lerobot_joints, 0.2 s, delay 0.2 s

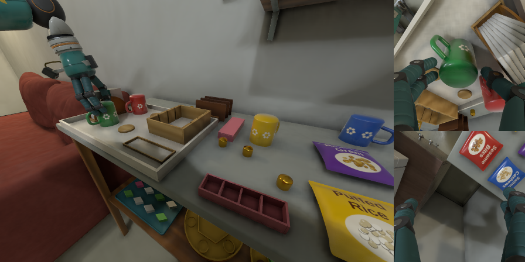R joints -5 144 28 110 -47 68 165, 426 -276 221, -1 0 -100, 64 77 -1, 126, tips 0 -75 146, 12 74 147, -12 74 147. L joints -28 61 55 115 -93 89 53, 253 554 69, 20 -13 -97, 54 84 0, 66, tips 0 42 145, 12 -41 147, -12 -41 147. Torso joints 414. Base. Head 44 28. Camera 166 63 192, 64 61 -47, 69 -72 0
{"right_j1.pos": -4.7, "right_j2.pos": 143.7, "right_j3.pos": 28.4, "right_j4.pos": 109.9, "right_j5.pos": -46.8, "right_j6.pos": 67.6, "right_j7.pos": 165.4, "right_grip.pos": 100, "right_thumb_x.pos": 0.0, "right_thumb_y.pos": -74.9, "right_thumb_z.pos": 145.6, "right_index_x.pos": 11.5, "right_index_y.pos": 73.7, "right_index_z.pos": 146.7, "right_middle_x.pos": -11.5, "right_middle_y.pos": 73.7, "right_middle_z.pos": 146.7, "left_j1.pos": -27.7, "left_j2.pos": 60.8, "left_j3.pos": 54.9, "left_j4.pos": 115.4, "left_j5.pos": -92.9, "left_j6.pos": 89.0, "left_j7.pos": 53.4, "left_grip.pos": 53, "left_thumb_x.pos": 0.0, "left_thumb_y.pos": 42.1, "left_thumb_z.pos": 145.4, "left_index_x.pos": 11.5, "left_index_y.pos": -41.4, "left_index_z.pos": 146.7, "left_middle_x.pos": -11.5, "left_middle_y.pos": -41.1, "left_middle_z.pos": 146.7, "t1.pos": 414.3, "forward.pos": 0.0, "left.pos": 0.0, "turn_left.pos": 0.0, "pan.pos": 43.9, "tilt.pos": 28.0}

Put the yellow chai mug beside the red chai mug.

{"right_j1.pos": -4.7, "right_j2.pos": 143.6, "right_j3.pos": 28.4, "right_j4.pos": 109.9, "right_j5.pos": -46.8, "right_j6.pos": 67.6, "right_j7.pos": 165.4, "right_grip.pos": 100, "right_thumb_x.pos": 0.0, "right_thumb_y.pos": -74.9, "right_thumb_z.pos": 145.6, "right_index_x.pos": 11.5, "right_index_y.pos": 73.6, "right_index_z.pos": 146.8, "right_middle_x.pos": -11.5, "right_middle_y.pos": 73.6, "right_middle_z.pos": 146.8, "left_j1.pos": -28.6, "left_j2.pos": 61.7, "left_j3.pos": 58.8, "left_j4.pos": 115.7, "left_j5.pos": -90.5, "left_j6.pos": 91.5, "left_j7.pos": 54.0, "left_grip.pos": 53, "left_thumb_x.pos": 0.0, "left_thumb_y.pos": 42.9, "left_thumb_z.pos": 145.3, "left_index_x.pos": 11.5, "left_index_y.pos": -41.7, "left_index_z.pos": 146.7, "left_middle_x.pos": -11.5, "left_middle_y.pos": -41.7, "left_middle_z.pos": 146.7, "t1.pos": 414.4, "forward.pos": 0.0, "left.pos": 0.0, "turn_left.pos": 0.0, "pan.pos": 43.9, "tilt.pos": 28.0}
